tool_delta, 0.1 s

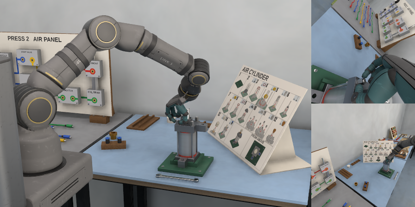R 62 468 1397, 13 98 11, -69 1 72, 9, tips 14 24 91, 15 55 92, 5 36 60. Base. Camera 1414, -1 27 96, 100 2 0

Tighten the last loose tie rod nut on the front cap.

R500501500500500498499t500501500i500500500m500500501 B500500500
